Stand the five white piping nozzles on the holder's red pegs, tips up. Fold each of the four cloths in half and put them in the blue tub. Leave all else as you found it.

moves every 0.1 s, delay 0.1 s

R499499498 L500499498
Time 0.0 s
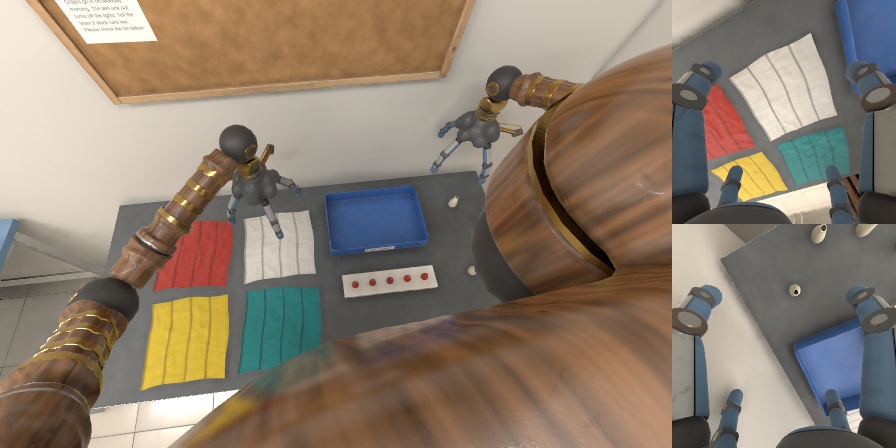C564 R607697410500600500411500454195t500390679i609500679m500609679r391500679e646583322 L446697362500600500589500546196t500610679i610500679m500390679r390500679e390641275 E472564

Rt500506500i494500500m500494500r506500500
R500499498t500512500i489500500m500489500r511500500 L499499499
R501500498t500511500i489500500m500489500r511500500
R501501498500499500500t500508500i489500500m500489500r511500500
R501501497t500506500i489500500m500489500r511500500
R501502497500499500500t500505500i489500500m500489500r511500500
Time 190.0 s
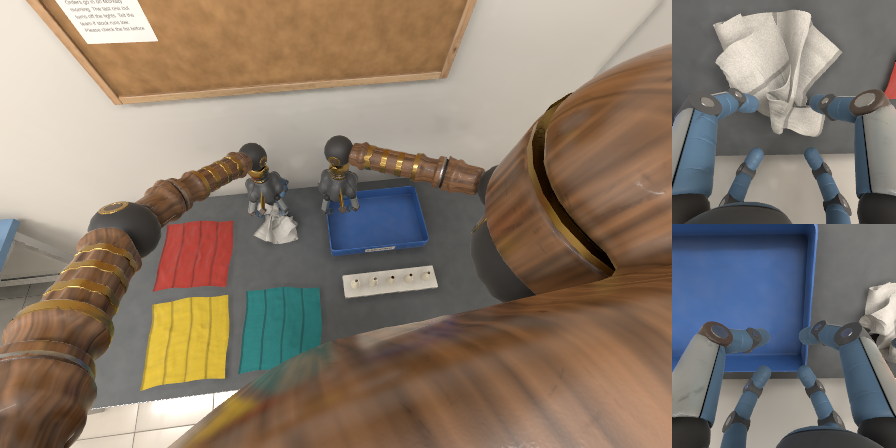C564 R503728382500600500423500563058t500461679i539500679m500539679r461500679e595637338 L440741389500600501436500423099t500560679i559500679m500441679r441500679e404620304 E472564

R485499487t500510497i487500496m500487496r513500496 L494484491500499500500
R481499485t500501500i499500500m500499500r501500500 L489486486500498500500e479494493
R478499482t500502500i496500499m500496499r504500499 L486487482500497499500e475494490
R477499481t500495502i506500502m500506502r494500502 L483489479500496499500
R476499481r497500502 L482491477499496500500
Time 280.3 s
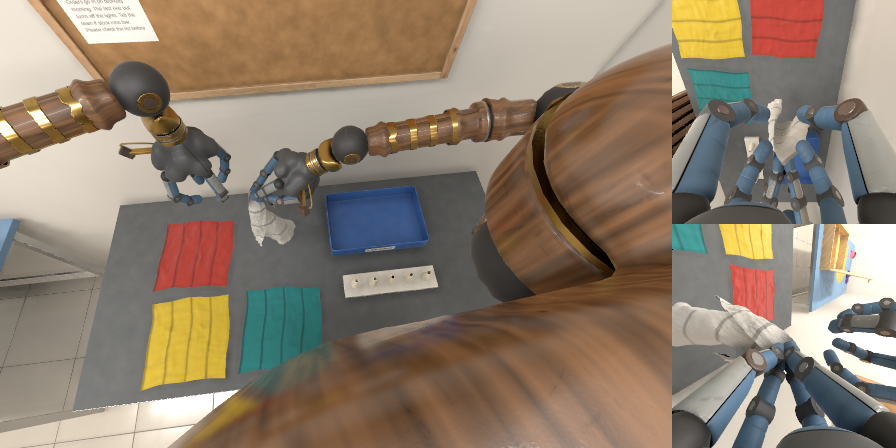C564 R451663353418557492453442566001t500491682i511499684m499512684r489502684e611600357 L423651350500600499423500563054t500537679i538500679m500463679r463500679e348569278 E472564

R500497498500500497500 L489499497501500496500t500496500i496500500m500505500
R500497498501500495500 L485500497501500494500t500496500i496500500m500504500r504500500
R501497498501500494500 L481500496501500492500i496500500e487508475
R501496498500500493500 L479500496502500491500t500496499i493500498m500508497r508500497
R501496498500500492500 L482500496502500490500t500499500i499500500m500501499r501500499
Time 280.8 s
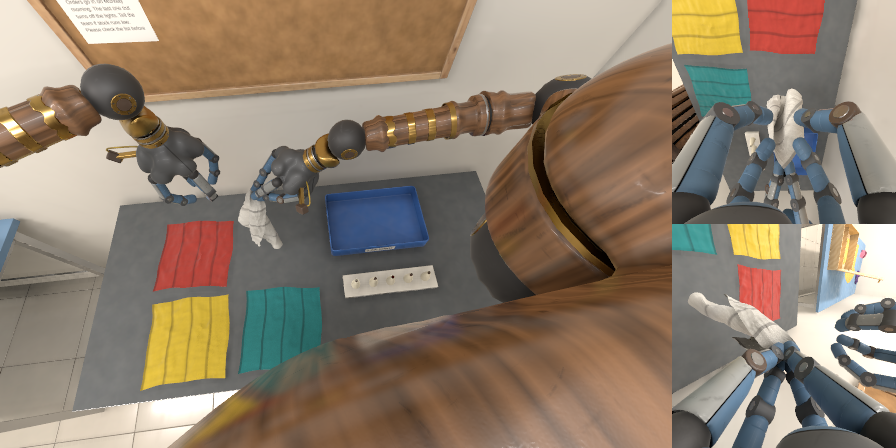C564 R452662353422562493449445566001t500491682i511499684m499512684r489502684e609598359 L417651349509600501423507564042t500531679i532500679m500469679r470500679e343572269 E472564

R501496498501500492500 L486502497501500489500i500500501m500499500
R502497499501500492500 L489505498501500489500i501500501
R502497500501500492500 L491508498501500489500
R502497499501500492500 L492511498501500489500
R501497498501500492500 L493514498502500489500
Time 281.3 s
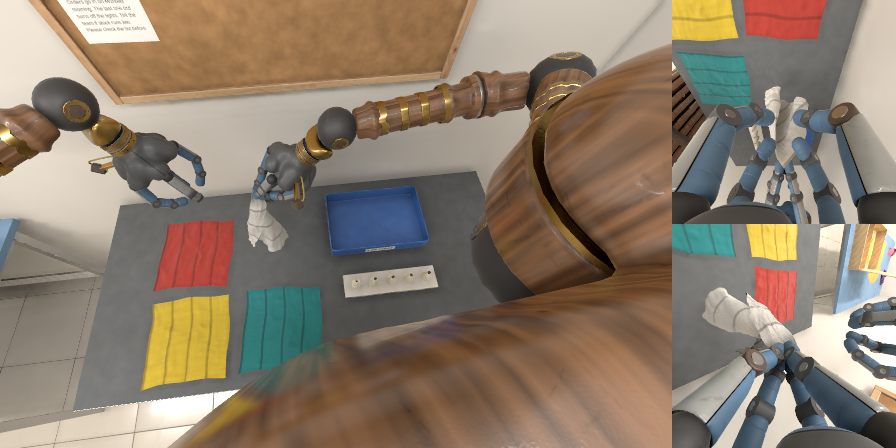C564 R453661353432573493442452566001t500491682i510499684m498512684r489502684e603591366 L410654349529596503426521564040t500530679i530500679m500470678r471500678e339582255 E472564

R501497499501500492500 L493517498502500489500e501525484
R501497498501500492500 L493519497501500489500
R501497499501500492500 L494520498501500489500
R502497499501500492500 L495521498501499489500
R502498499501500492500 L496523498501499490500
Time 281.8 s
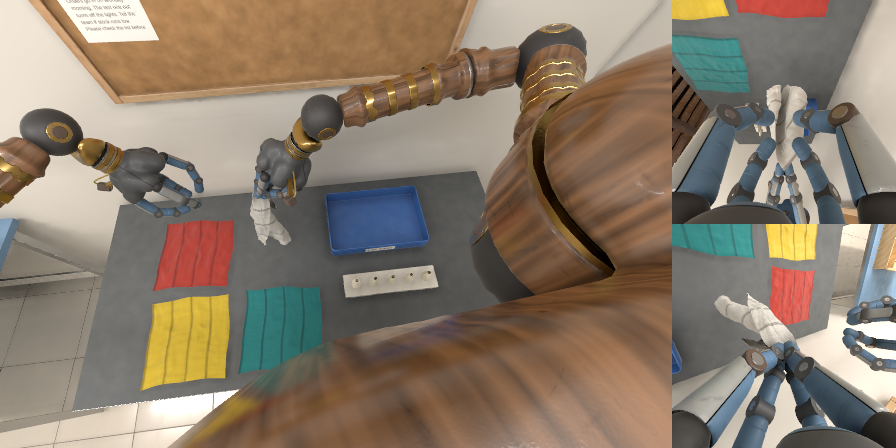C564 R454659353444582494435460565001t500491682i510499684m498512684r489502684e595583372 L407663348549587505432534565040t500530679i530500679m500470678r471500678e340596246 E472564

R501497499501500492500 L497523498501500490500e510526493
R501497499501500492500 L498523499501500489500e510524495
R501497499501500492500 L498523499502500489500
R501498499501500491500 L499523499501500490500
R501497499501500491500 L500522499501500490500
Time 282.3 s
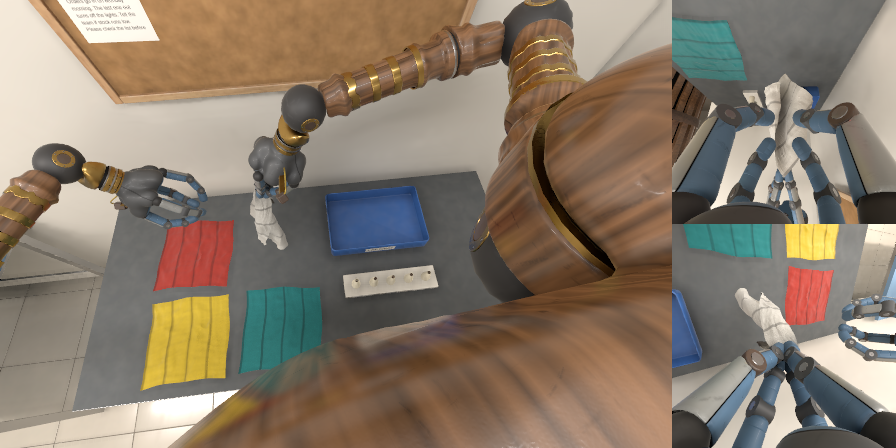C564 R455659353457590496430469564001t500491682i510499684m498512684r489502684e586575378 L406675348566575506441547566040t500530679i530500679m500470678r471500678e345611241 E472564

R501497499501500491500 L502523499501500489500
R501497499501500491500 L503524499501499489500e516523503
R501497499501500491500 L504525499501499490500e516520506
R501497499501500491500 L504526499502500490500e518521509
R501497499501500491500 L506528499502500490500e520522512
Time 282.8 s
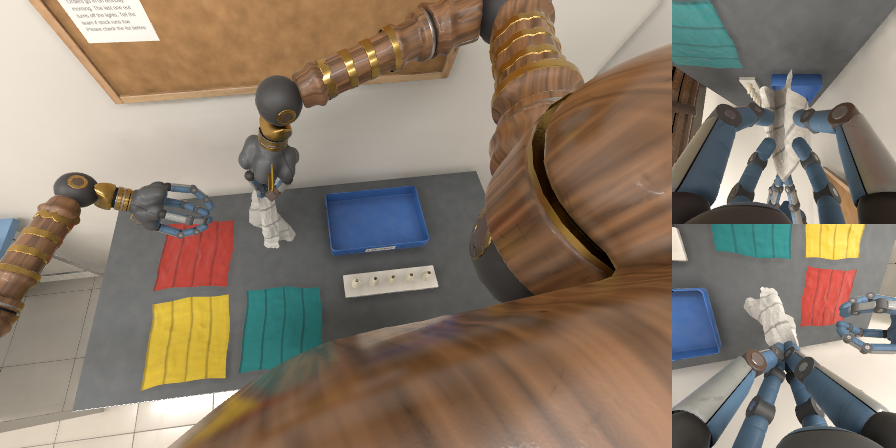C564 R456658353472596497425480564001t500491682i510499684m498512684r489502684e573567382 L407688348580560508451557566040t500530679i530500679m500470678r471500678e353624240 E472564

R500498499501501491500 L506528500501500490500e520520514
R500497499501501491500 L507529500501500490500e521518518
R501497499501500491500 L508529500501500490500e523517520
R501498499501500491500 L508526500501499491500e521513521
R501498498501500492500 L508523499501500493500
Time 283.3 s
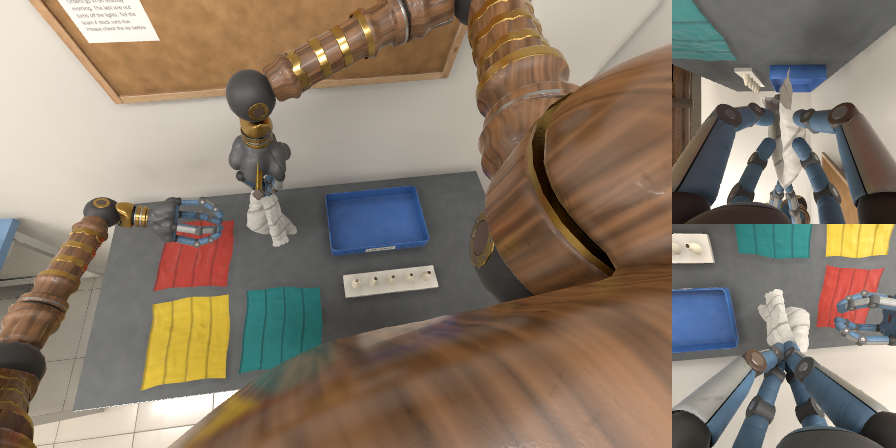C564 R456657353489599499424492564001t500491682i510499684m498512684r489502684e560560384 L410703349590542509464564568040t500530679i530500679m500470678r471500678e364635247 E472564

R501498499501500494500 L506518499501500494500
R501498499500500496500 L506514499500500495500
R501499499500500497500 L505510499500500497500
R501499499500500498500 L504506499500500499500
L502502499
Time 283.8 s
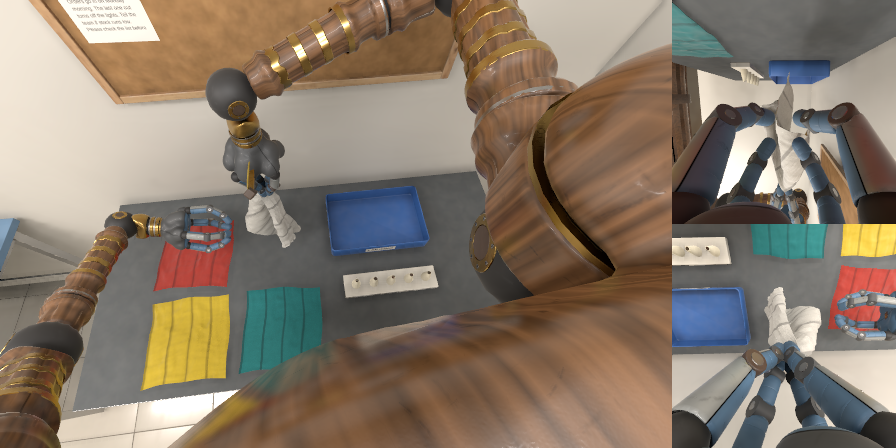C564 R456656353499600499423500564001t500491682i510499684m498512684r489502684e552558385 L413713349595531509472567568040t500530679i530500679m500470678r471500678e373639255 E472564

hold
hold
hold
hold
hold
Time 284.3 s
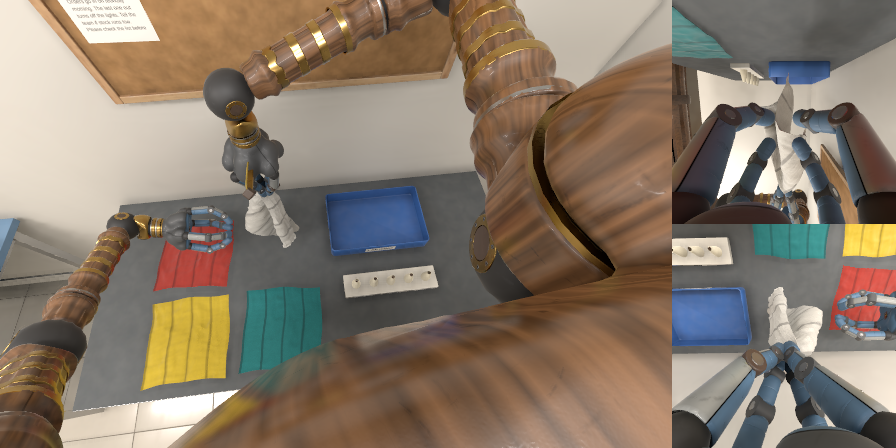C564 R456656353500600499423501564001t500491682i510499684m498512684r489502684e552558385 L413714349595531509472567568040t500530679i530500679m500470678r471500678e373640255 E472564

R502499500 L501499500
hold
hold
hold
hold
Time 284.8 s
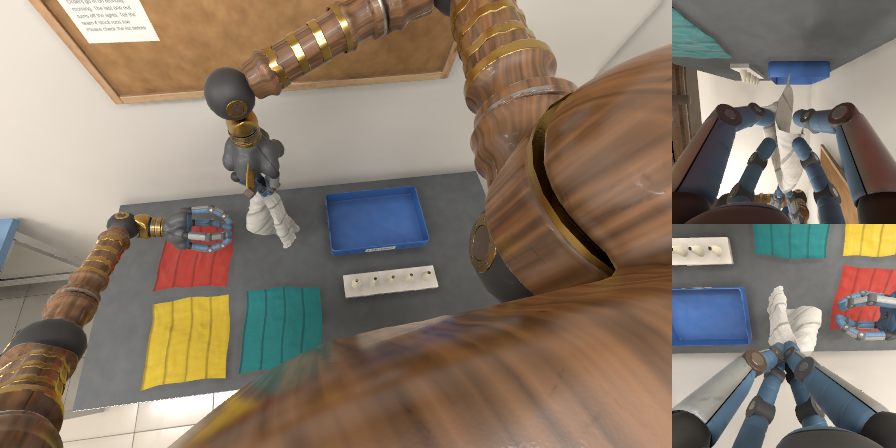C564 R457656353500600499423500564001t500491682i510499684m498512684r489502684e552558385 L413714349595531509472567568040t500530679i530500679m500470678r471500678e373639256 E472564

hold
hold
hold
hold
hold
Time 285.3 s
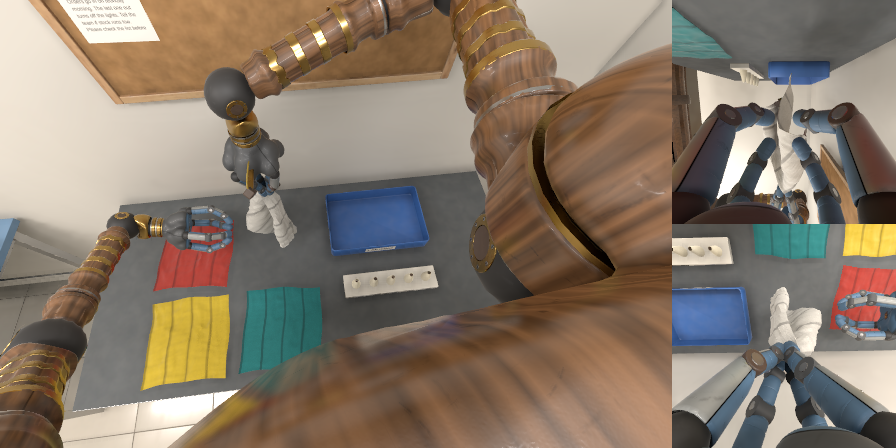C564 R457656353500600499423500564001t500491682i510499684m498512684r489502684e552558385 L413714349595531509472567568040t500530679i530500679m500470678r471500678e373639256 E472564

hold
hold
hold
hold
hold
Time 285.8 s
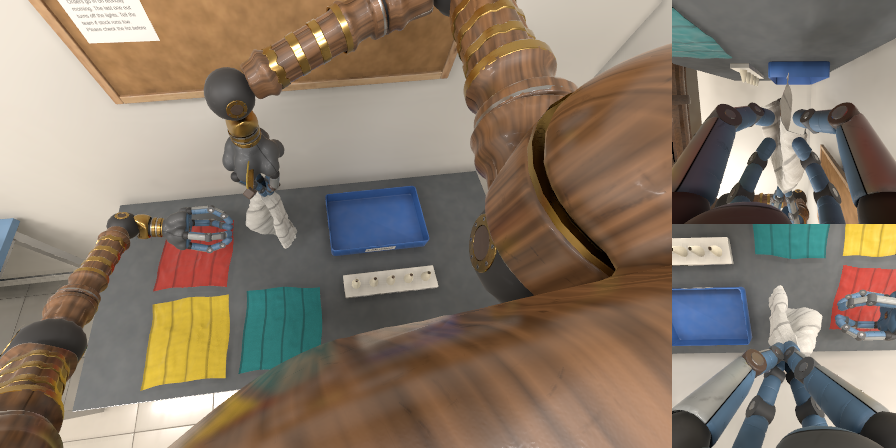C564 R457656353500600499423500564001t500491682i510499684m498512684r489502684e552558385 L413714349595531509472567568040t500530679i530500679m500470678r471500678e373639256 E472564

hold
hold
hold
hold
hold
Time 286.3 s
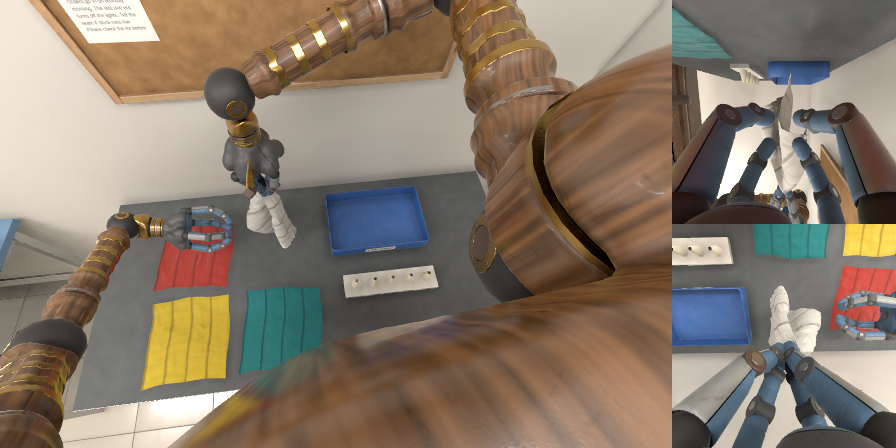C564 R457656353500600499423500564001t500491682i510499684m498512684r489502684e552558385 L413714349595531509472567568040t500530679i530500679m500470678r471500678e373639256 E472564

hold
hold
hold
hold
hold
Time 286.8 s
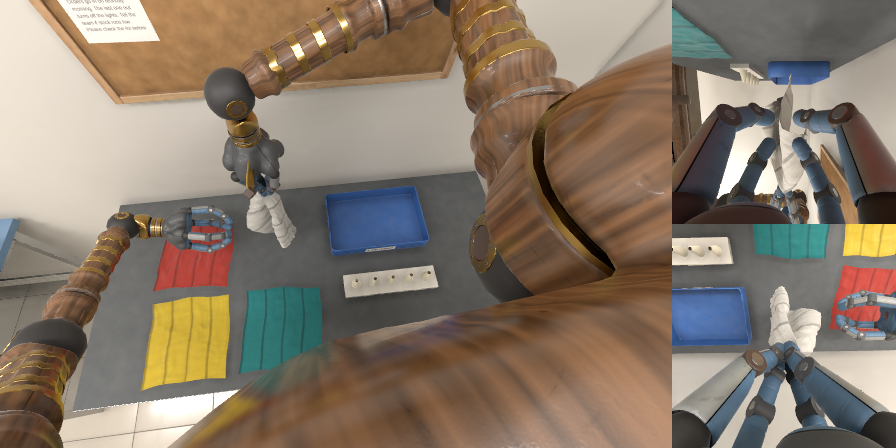C564 R457656353500600499423500564001t500491682i510499684m498512684r489502684e552558385 L413714349595531509472567568040t500530679i530500679m500470678r471500678e373639256 E472564

hold
hold
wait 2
R501500499500499500500
R501500499500497500500
R501499499500496500500
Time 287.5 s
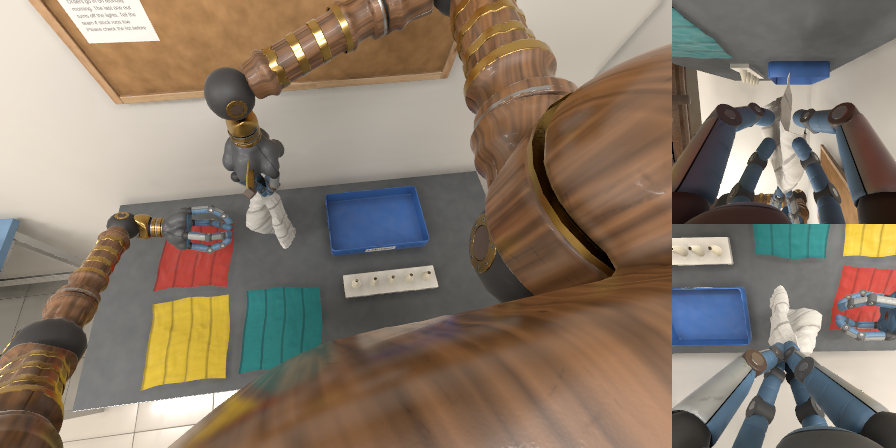C564 R457656353500600499423501563001t500491682i510499684m498512684r489502684e552558385 L413714349595531509472567568040t500530679i530500679m500470678r471500678e373639256 E472564

R502499499501494500500
R502499499501492500500e498497500
R501499499500491500500
R501499499500490500500
R501500499500488500500
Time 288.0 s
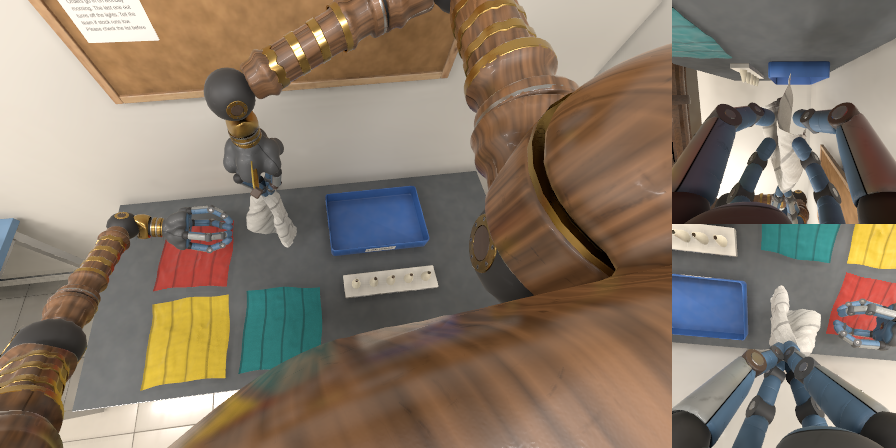C564 R457656353500600500415500553001t500491682i510499684m498512684r489502684e552556385 L413714349595531509472567568040t500530679i530500679m500470678r471500678e373639256 E472564

R501500499500486500500
R501500499500484500500e497497500
R501499499500482500500
R501499499500481500500
R501499499500479500500
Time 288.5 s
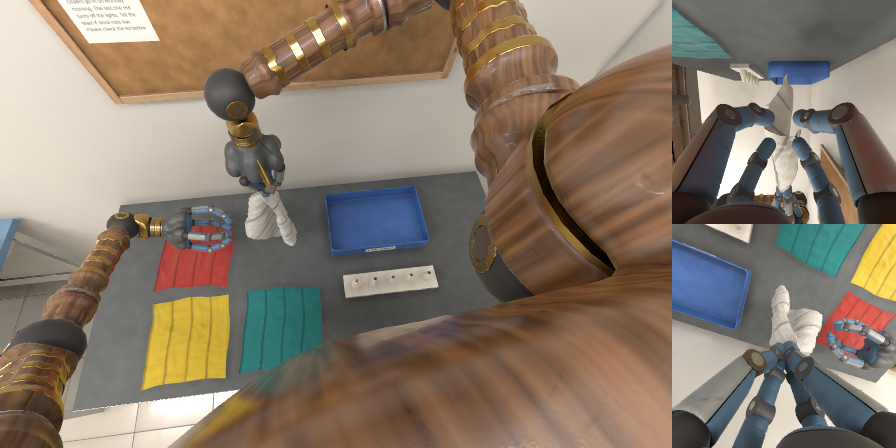C564 R457656353500600500404500528001t500492682i510499684m499512684r489502684e551555385 L413714349595531509472567568040t500530679i530500679m500470678r471500678e373639256 E472564

R501499499500478500500
R501499499500477501500e500496500
R501500499500477501500
R501499499500477500500
R501499499500477500500
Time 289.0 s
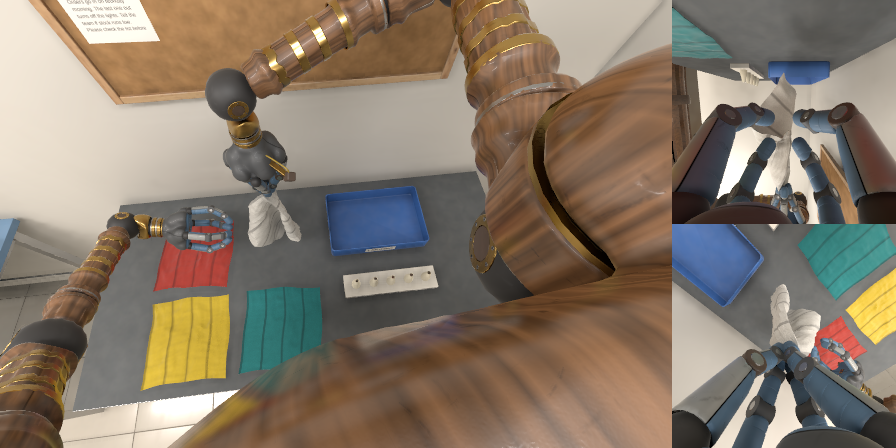C564 R457657353500600500401500486001t500492682i510499684m499512684r489502684e551554384 L413714349595531509472567568040t500530679i530500679m500470678r471500678e373639256 E472564

R501499499500477500500i459501474
R501499499500477500500e498496500
R501499499500477500500
R501499499500477500500
R501500498500476500500
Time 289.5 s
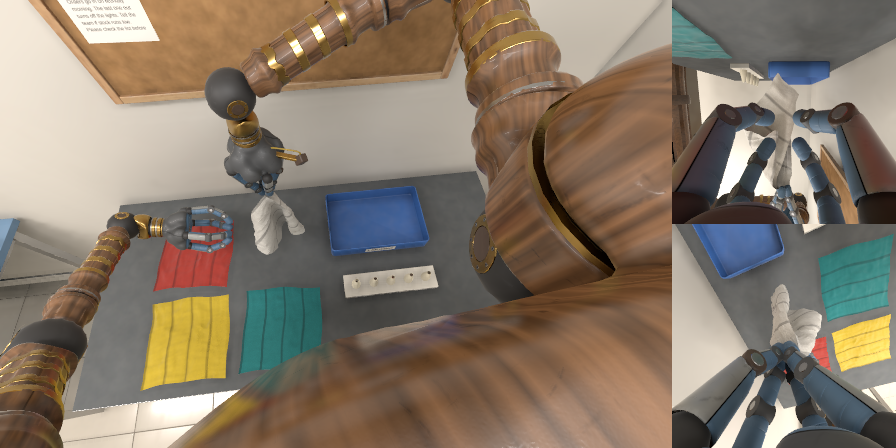C564 R457656353500600500416500445001t500492682i510499684m499512684r489502684e551552384 L413714349595531509472567568040t500530679i530500679m500470678r471500678e373639256 E472564

R501500499500476500500e498499500
R501499499500477500500
R501499499500477500500
R501499499500477501500e500498500
R501500499500477501500
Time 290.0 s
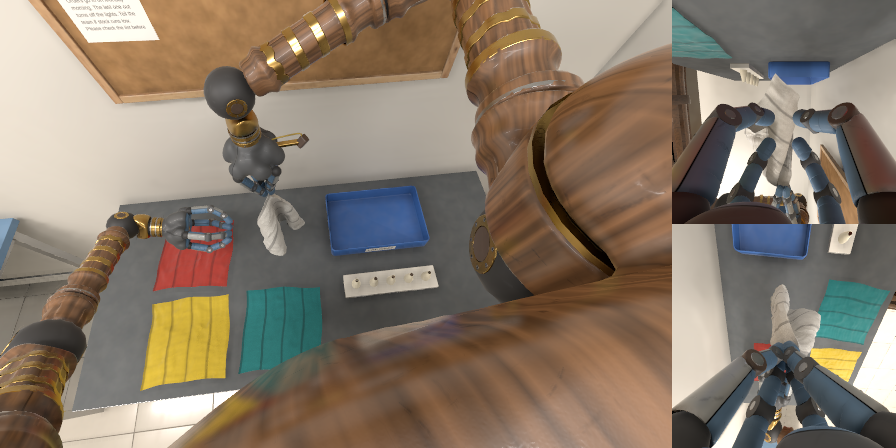C564 R457656353500600499448500414001t500492682i510499684m499512684r489502684e550551384 L413714349595531509472567568040t500530679i530500679m500470678r471500678e373639255 E472564

R501499499500477500500
R501499499500477500500
R501499499500477500500e498498500
R501500499500477500500
R501499499500478500500
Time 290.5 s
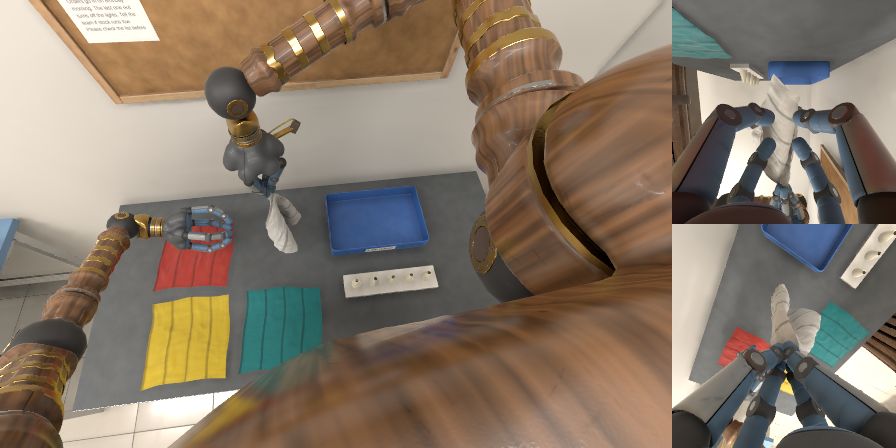C564 R457656353500600499490499401001t500492682i510499684m500512684r490503684e550550384 L413714349595531509472567568040t500530679i530500679m500470678r471500678e373639256 E472564

R501499499500480501500
R501499499500482501500r541497474e500499500
R502499499500484500500
R501499499500486500500
R501500498500487500500
